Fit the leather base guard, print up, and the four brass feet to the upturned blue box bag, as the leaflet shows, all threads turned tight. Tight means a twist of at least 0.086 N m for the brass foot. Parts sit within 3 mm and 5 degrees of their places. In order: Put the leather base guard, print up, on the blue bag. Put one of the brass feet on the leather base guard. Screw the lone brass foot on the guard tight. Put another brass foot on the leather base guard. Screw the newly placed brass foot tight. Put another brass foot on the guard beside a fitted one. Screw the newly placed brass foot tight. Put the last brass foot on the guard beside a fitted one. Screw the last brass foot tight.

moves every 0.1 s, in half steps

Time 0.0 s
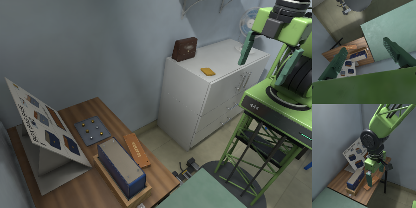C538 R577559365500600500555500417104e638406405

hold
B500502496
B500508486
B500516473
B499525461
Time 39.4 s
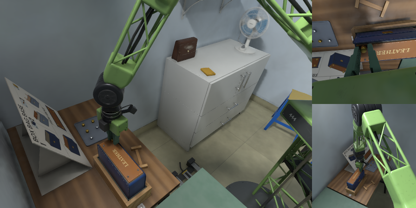C538 R475649371500600500581500441021e534486373

R500500500500418500500
R500500500500418500500
R500500500500420500500
R500500502500420500500
R500500500500420500500
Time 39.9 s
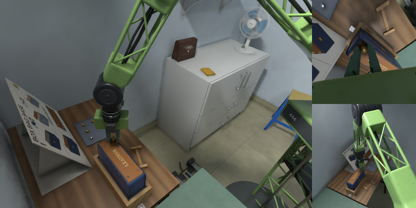C538 R475649371500600500599500515021e534486373

R500500498500420500500
R500500500500420500500
R500500500500420500500
R500500500500420500500
R500500500500420500500
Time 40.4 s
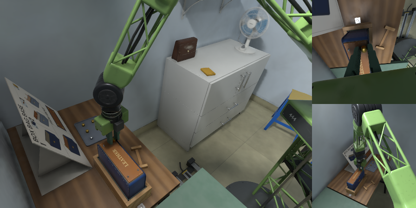C538 R475649371500600500560500580021e534486373

R500500500500418500500
R500500500500436500479
R500500500500468500500
R500500500500490500500
hold
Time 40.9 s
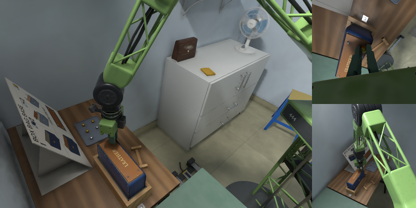C538 R475649371500600500517500598014e534486373

hold
hold
hold
R500500500500534500500
R500500500500570500500
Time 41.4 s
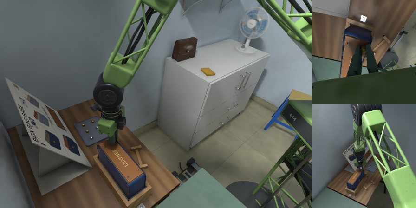C538 R475649371500600500535500594013e534486373

R500498500500580500500
R500498500500580500500
R500498500500582500500
R500498500500582500500
R500498500500580500500
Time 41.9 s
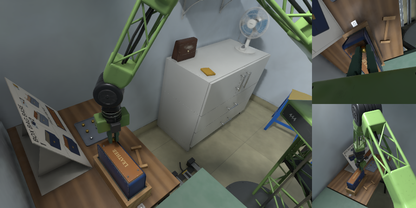C538 R475649371500600500591500541013e534486373

R500498500500580500500
R500498500500580500500
R500498500500580500500
R500498500500582500500
R500498500500582500500
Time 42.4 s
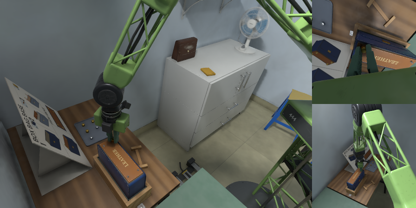C538 R475649371500600500594500465013e534486373

R500498500500580500500
R500498500500580500500
R500498500500580500500
R500498500500580500500
R500498500500578500500
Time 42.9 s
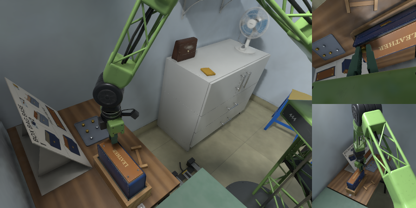C538 R475649371500600500543500410013e533486373

R500498500500578500500
R500498500500578500500
R500498500500578500500
R500498500500578500500
R502498500500576500500
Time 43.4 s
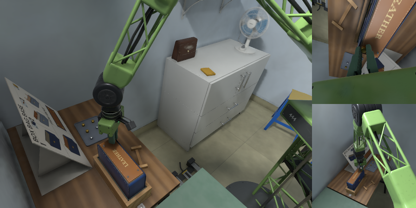C538 R475649371500600500469500405013e533486373

R502498500500576500500
R500498500500578500500
R498500498500578500500
R500500498500578500500
R502498500500578500500
